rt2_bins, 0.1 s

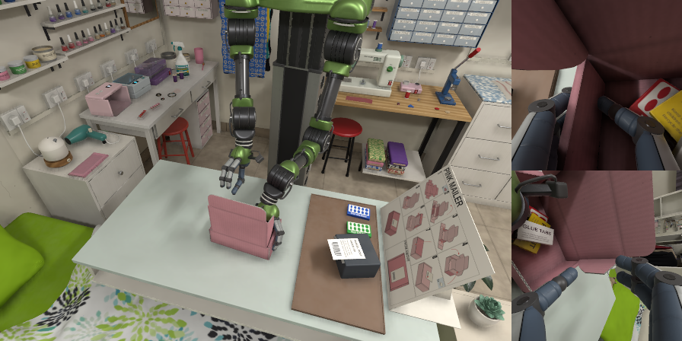R 671 45 505, 84 7 -54, 54 -12 83, 49, tips 0 -34 145, 12 32 146, -12 33 146. L 708 216 334, 62 44 -65, 15 -88 -46, 3, tips 0 8 143, 12 -15 147, -12 -9 146. Base. Camera 1283 421 1156, -70 -33 -63, -43 90 2

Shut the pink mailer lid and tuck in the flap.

0 128 128 128 127 127 129 156 128 128 128 128 128 128 128 128 128 128 128 128 128 128 128 255 128 128 128 128 128 128 128 128 128 128 128 128
